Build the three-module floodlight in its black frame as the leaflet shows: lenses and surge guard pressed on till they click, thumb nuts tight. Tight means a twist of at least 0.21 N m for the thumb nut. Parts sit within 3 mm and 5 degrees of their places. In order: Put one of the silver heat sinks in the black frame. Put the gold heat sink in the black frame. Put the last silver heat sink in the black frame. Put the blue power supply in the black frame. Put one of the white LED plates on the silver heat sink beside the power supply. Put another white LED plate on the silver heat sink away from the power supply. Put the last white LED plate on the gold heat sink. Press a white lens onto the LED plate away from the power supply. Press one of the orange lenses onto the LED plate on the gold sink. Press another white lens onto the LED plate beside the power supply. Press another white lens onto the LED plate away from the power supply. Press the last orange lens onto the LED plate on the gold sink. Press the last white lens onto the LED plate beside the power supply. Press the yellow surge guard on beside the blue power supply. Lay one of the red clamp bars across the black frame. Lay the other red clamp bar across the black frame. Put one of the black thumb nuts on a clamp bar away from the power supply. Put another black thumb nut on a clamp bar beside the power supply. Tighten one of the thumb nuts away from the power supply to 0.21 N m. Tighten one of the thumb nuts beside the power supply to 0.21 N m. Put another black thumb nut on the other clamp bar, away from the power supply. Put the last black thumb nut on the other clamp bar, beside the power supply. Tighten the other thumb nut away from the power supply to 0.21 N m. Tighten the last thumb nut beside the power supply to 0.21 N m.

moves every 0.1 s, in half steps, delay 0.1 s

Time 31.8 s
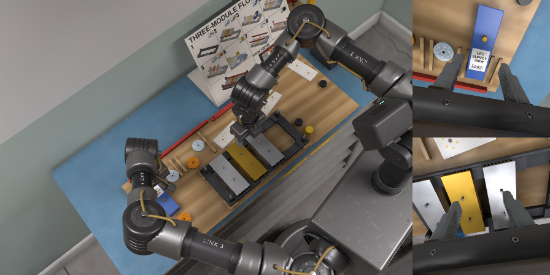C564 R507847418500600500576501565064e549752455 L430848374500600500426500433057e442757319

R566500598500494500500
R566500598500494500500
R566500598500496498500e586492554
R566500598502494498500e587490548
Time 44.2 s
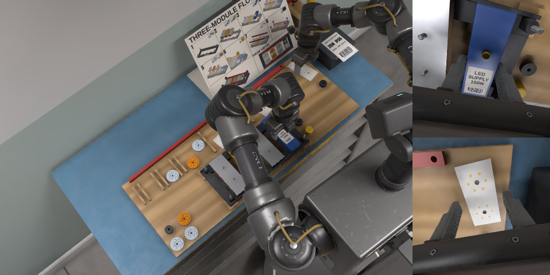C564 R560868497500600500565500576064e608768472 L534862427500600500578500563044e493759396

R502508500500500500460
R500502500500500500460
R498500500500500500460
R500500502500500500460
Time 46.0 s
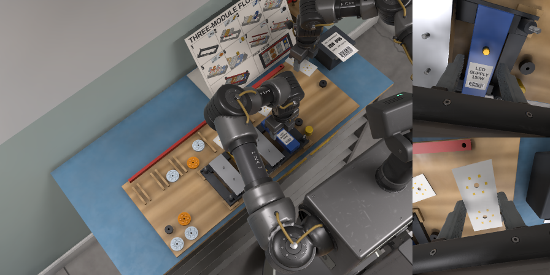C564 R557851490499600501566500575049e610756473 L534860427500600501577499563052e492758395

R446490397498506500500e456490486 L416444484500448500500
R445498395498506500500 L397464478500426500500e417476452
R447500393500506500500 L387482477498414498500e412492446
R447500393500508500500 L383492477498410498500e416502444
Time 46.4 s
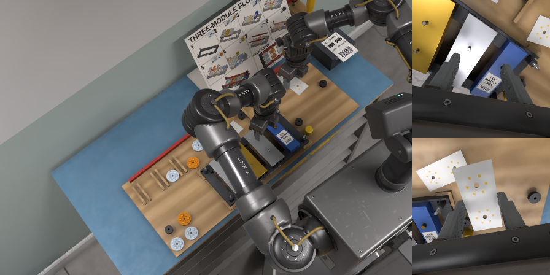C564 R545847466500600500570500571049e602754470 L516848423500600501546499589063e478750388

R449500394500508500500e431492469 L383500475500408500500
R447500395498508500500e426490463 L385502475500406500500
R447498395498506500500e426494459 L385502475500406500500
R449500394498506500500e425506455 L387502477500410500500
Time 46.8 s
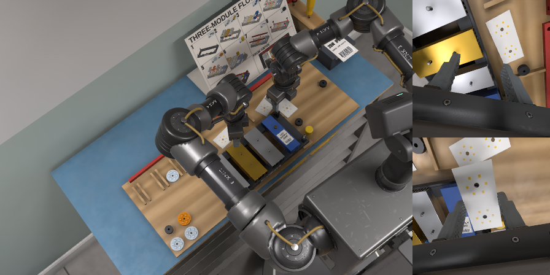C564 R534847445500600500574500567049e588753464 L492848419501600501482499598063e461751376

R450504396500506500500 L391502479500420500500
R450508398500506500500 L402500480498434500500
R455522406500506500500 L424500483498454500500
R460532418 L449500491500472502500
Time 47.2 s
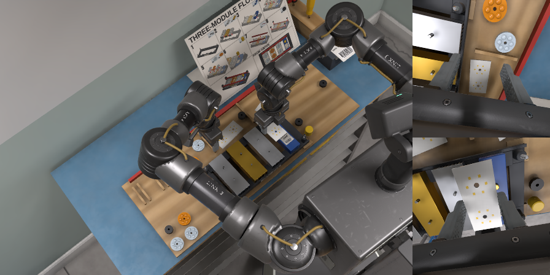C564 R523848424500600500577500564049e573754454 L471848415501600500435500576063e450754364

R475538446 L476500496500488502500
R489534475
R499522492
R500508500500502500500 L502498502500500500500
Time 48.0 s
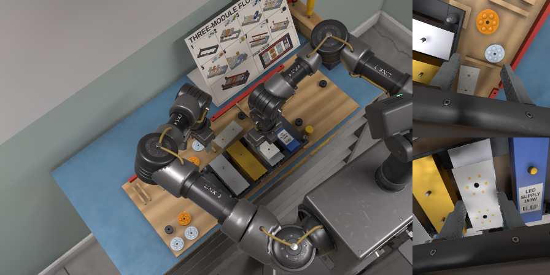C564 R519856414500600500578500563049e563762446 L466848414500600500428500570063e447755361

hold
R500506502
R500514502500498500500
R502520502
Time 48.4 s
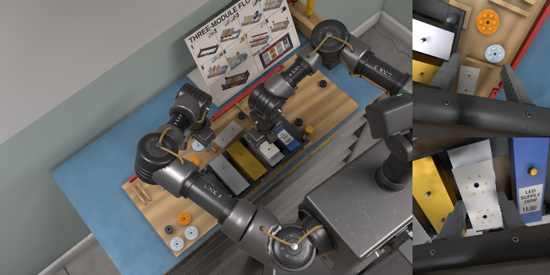C564 R519857415500600500578500563049e563762446 L466848414500600500429500570063e447755361

R502520500
R500514500
hold
hold
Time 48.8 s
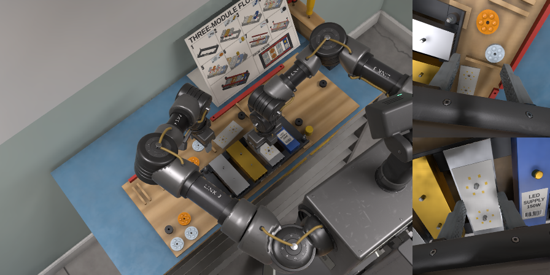C564 R519860415500600500577500563049e563765446 L466848414500600500429500570063e447755361

hold
R500500500500500500510
R500498500500500500509
hold
R500496502
R500482504
R503462514500504500500 L502500502
R508448539500526500500e524456522 L513500511
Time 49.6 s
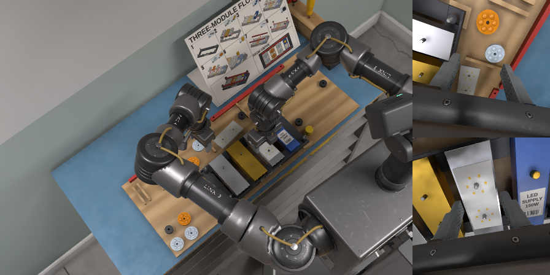C564 R519858415500600500578500563058e563764447 L466848414500600500429500570063e447755361

R513446569500552500505e537442531 L528498523
R515456595500574500500e550456541 L550500541
R519472611500588500500e555484545 L568506556
R522492618500594500500e554502543 L579520565
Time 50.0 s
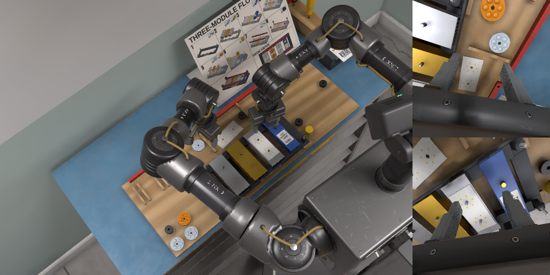C564 R521848430500600500596500528063e570754452 L473848419500600500429500570063e451755366

R521504616500592500500e548496534 L577534563
R517518615500596500500e539512528 L561552548
R514530605500592500500e530528523 L539560530
R512554585500568500500 L517558514
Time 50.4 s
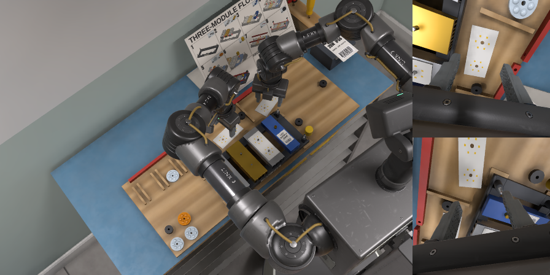C564 R525850454500600500593500462063e580755460 L487856430500600500429500570063e463761379

R510566557502534500500 L507544505
R505562530502512500500 L500522502
R501546510
R500526500
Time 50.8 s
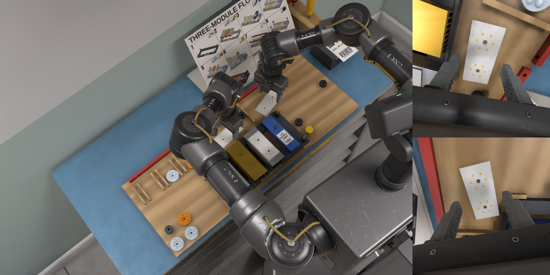C564 R527862464500600500581500441063e582764462 L488864432500600500428500570063e467767382

hold
hold
hold
L500514500
L500526500
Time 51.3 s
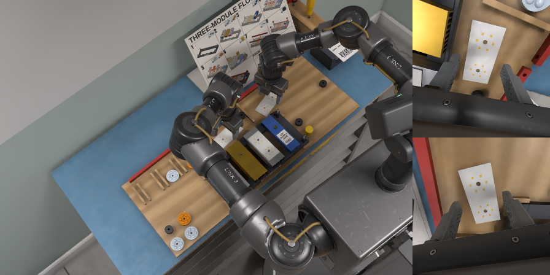C564 R527864464500600500581500442063e582767461 L488864432500600500429500570063e467767382

L500532500
L500526502
L500520500
L500510500500500502460
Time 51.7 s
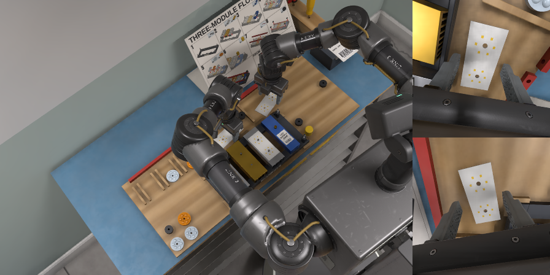C564 R527864464500600500581500442063e582767461 L488869432500600500429500570063e468771382

L500502498500500502460
L500500498500500500460
L498500498500500500460
L498500500500500500490
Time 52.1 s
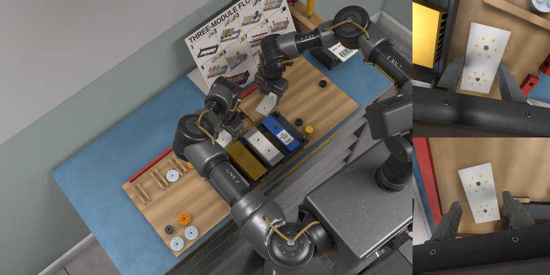C564 R527864464500600500581500442063e582767461 L489871432500600500429500570049e468772382

L498500500500500500490
L500500500500500500490
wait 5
L500482500
L500462498e494470501
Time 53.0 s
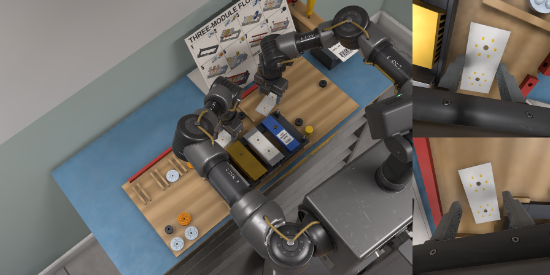C564 R527864464500600500581500442063e582767461 L488871432500600500429500570049e468772382

L499434488500502500500e481446492
L501420472500512500500
L501434450500546498500
L501462430498580498500
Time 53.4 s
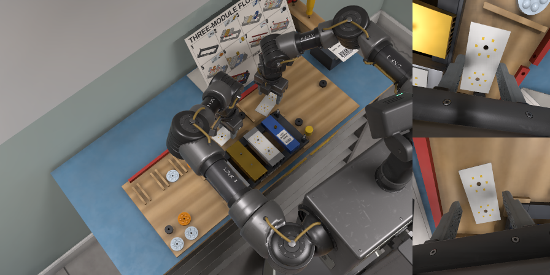C564 R527864464500600500581500442063e582767461 L488859430499600501431499572049e464763380

L500484420498600500500
L502494419498602500500e466470463
L502500413498600500500e466470459
L503500407500596498500
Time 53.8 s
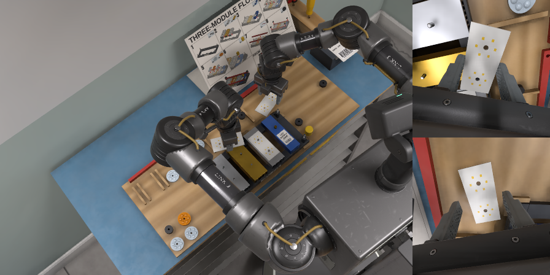C564 R527864464500600500581500442063e582767461 L488854415499600500486500599049e456755372

L503502407500594498500
L501504411500596498500
L501508430498588500500
L501510454500572500500e488498483
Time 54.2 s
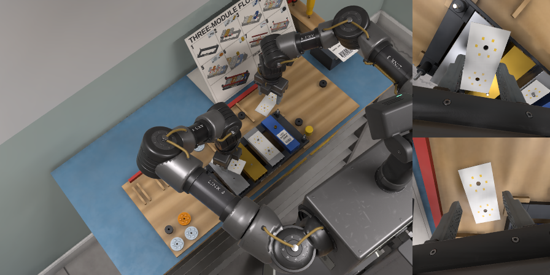C564 R527864464500600500581500442063e582767461 L488855396500600501552499585049e449752363

L502506478500544500500
hold
hold
hold
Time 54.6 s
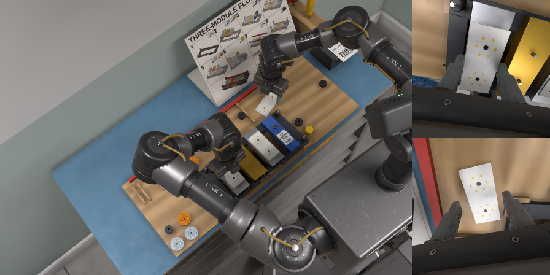C564 R527864464500600500581500442063e582767461 L489856390500600501578499563049e447752360

R500514498 L500508500
R500528498 L500516500
R500534498 L500522500
R498528498 L500520502
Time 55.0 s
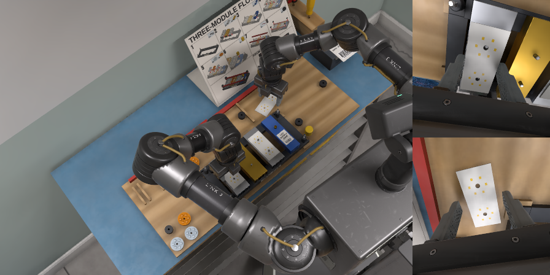C564 R527866464500600500581500442063e581769461 L489857390501600500578499563049e447753361

R498518498 L500514500
R500508498500500500460
R502502502500500500460 L500502498
R502500502500500500460
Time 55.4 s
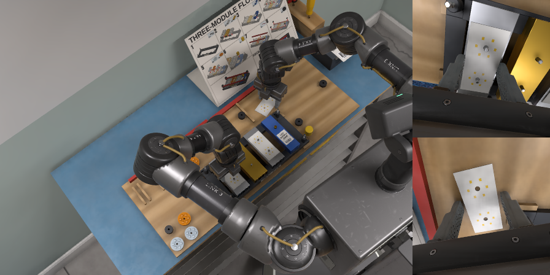C564 R527871464500600500581500442051e580772460 L489860390500600500577499563049e448755361

R502500502500500500490
R500500502500500500490
R500500502500500500490
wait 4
R500482500 L500502500500500500510
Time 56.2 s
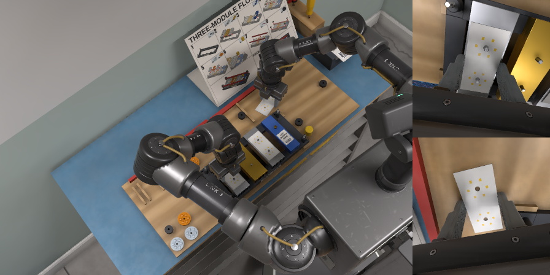C564 R527871464500600500581500442049e581772460 L489860390501600500577499563049e447755361

R500462498 L500500500500500500509
R497432494
R494416484500498500500 L500498498
R484414461500484500500e493434495 L495484492
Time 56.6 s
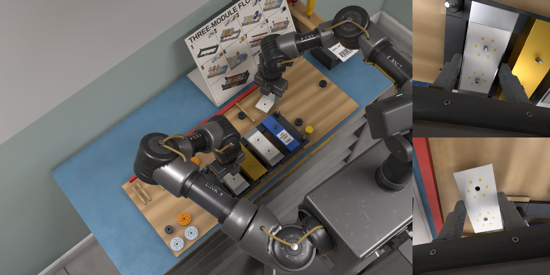C564 R527861463500600500581501442049e582767461 L489860390501600500577499563058e448755361

R475428434500466500500 L486470481500498500500
R467450411498448498500 L466470457500490500500
R462470399498436498500 L447478431500480500500
R457486394500430500500 L433490414500472500500e445506393
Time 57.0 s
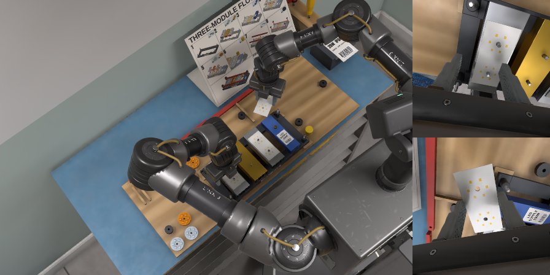C564 R522848450500600500594500466049e579756459 L484855384500600500575500567058e445752356

R455494392500428500500 L429496409498470500500e448516382
R457498394500430500500 L429500407498466500500e456512376
R460502395500432500500 L429500407500464502500e462518363
R462506395500436502500 L431498406500464502500e472528356
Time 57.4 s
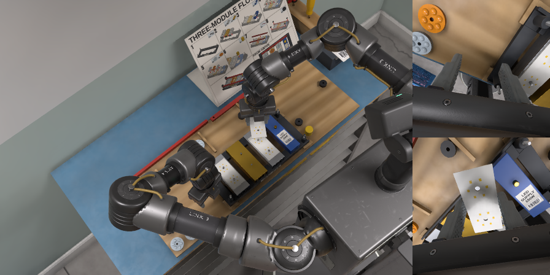C564 R513847428500600500599500515049e567752449 L469854366500600500558500582058e434753333

R462510397498440500500 L431500408498466500500e484526361
R465520407498442500500 L429504409498468500500e494516362
R468532423500448500500 L429512411500472500500e507514371
R481536450500468502500 L436522418500474502500
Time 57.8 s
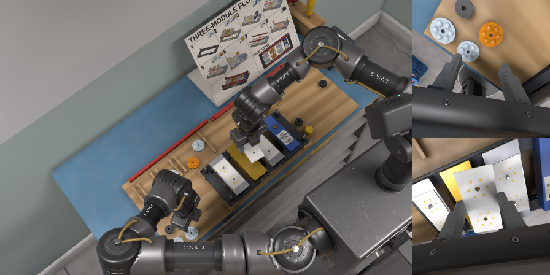C564 R505850408500600500584500555049e555752435 L455855347500600500537500593058e430758303

R491534473 L445534429498474502500
R497520494e496512498 L463536451e510532441
Re495504494 L482536476498494500500
L495522492
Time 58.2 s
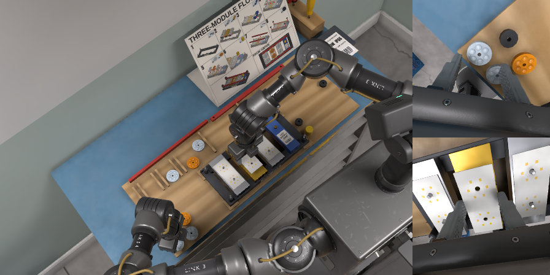C564 R503856403500600500578501562049e551757430 L445861335500600499524501597058e432763284

hold
hold
hold
hold
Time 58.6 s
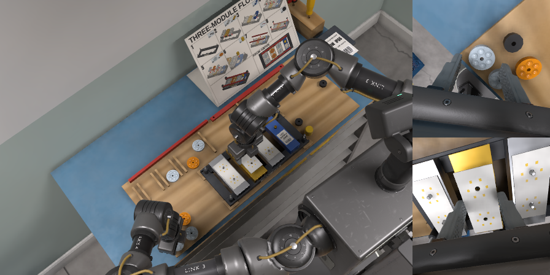C564 R503856403500600500578501562049e551757429 L445863334500600499524501597058e432765283

R500506500 L500512502502500500500
R498514500 L500524502
R498520500 L500530500502498500500
R498520500502500500500 L500526500
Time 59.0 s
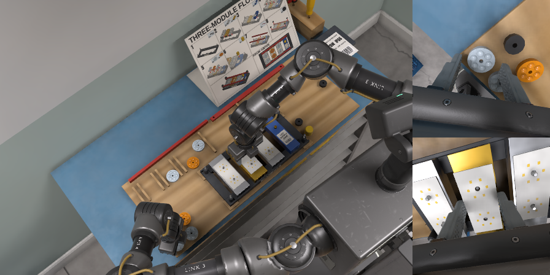C564 R503858403500600500578501562049e550758429 L445866335500600500524500597058e432766284

R500514500 L500516500
L502508500500500502460
L502504500500500502460
L502502500500500500460
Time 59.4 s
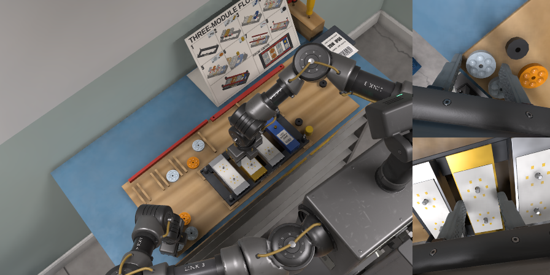C564 R503860403500600500578500562049e550760428 L445870335499600500523500597053e432767285

L500500500500500500460
L500500500500500500490
L500500500500500500490
L500500500500500500490
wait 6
L500502500
hold
hold
R500500500500500500510 L500482500
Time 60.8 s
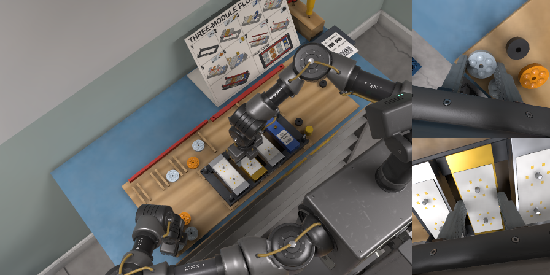C564 R503860403500600500578500562049e550760428 L445870335499600500523500597043e432767285

R500498500500500500509 L500460502
L505428508
R502494500 L512408517500502500500
R502480502 L529410545500512500500e491456535
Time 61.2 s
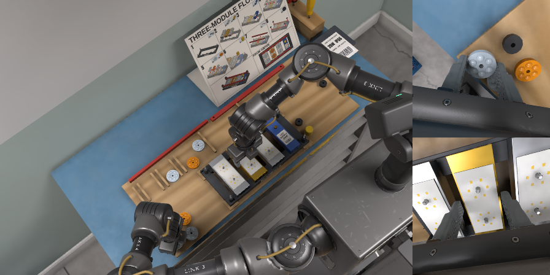C564 R502860403500600500578500562059e550760428 L445865335499600501523500597043e433765283

R506462503 L545428572498522498500
R521442514 L557454593498528498500
R545432526500502500483 L564478600498530500500
R570436537500504500500 L566490604500534500500e500478643
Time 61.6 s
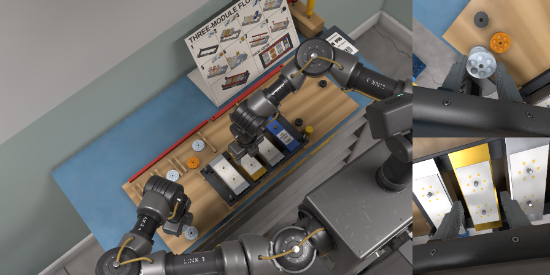C564 R504853404500600500578500562058e551754431 L453848347500600501535500594043e430757296

R591456545498506498500 L568496602500536500500e510484642
R604478552498506498500 L566496602500536498500e519486635
R606490554500506498500 L566500602500536498500e527494630
R606498554500506498500 L564504604502532500500e537496627
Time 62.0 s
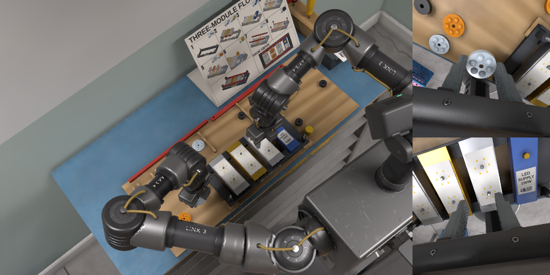C564 R518844411500600500580500560041e565746445 L464847365499600500554500584043e432754325

R606500554500508498500 L566510600502530500500
R604502554e586490558 L559520591502528500500
R606504552500506500500 L552532581500526500500
R599508549500506500500 L533538553500516500500
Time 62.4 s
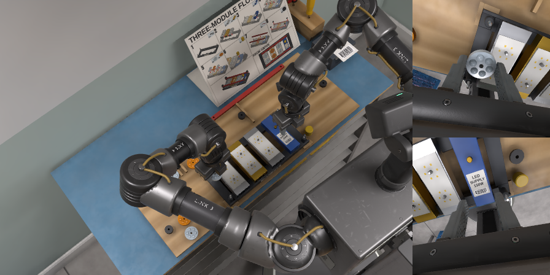C564 R542843423500600500583500556041e582744459 L479849388500600500573500568043e440754349

R587514544500506498500 L517534526
R563522532500504498500 L505524508
R536524517
R515516507
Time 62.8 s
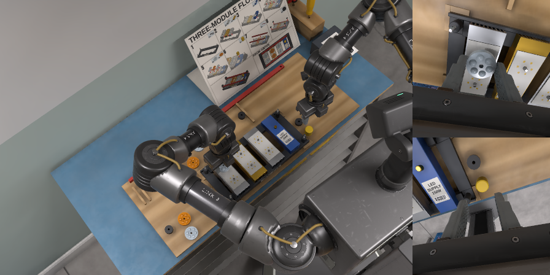C564 R560846432500600500585500553041e598746467 L484855396500600500578500563043e445760358

R504506502
hold
hold
L500504498
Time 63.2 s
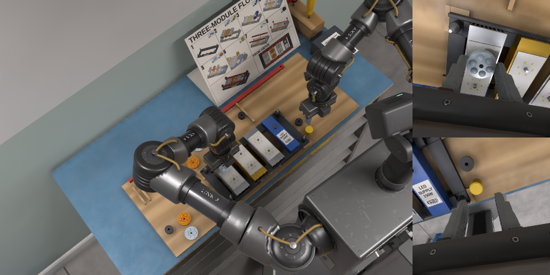C564 R561848433500600500585500553041e600748468 L484855395500600500578500563043e445760358

L500510498
L500516498
L500518500
L500522498
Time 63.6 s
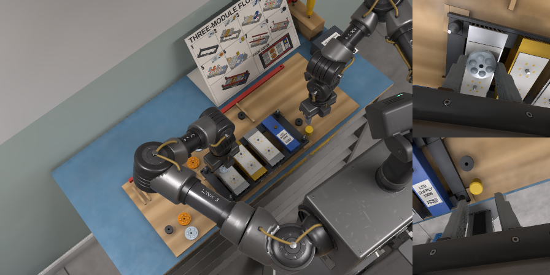C564 R561848433500600500585500553041e600748468 L484857395500600500578500563043e445761358

L500518500
L500518500
hold
L500510500
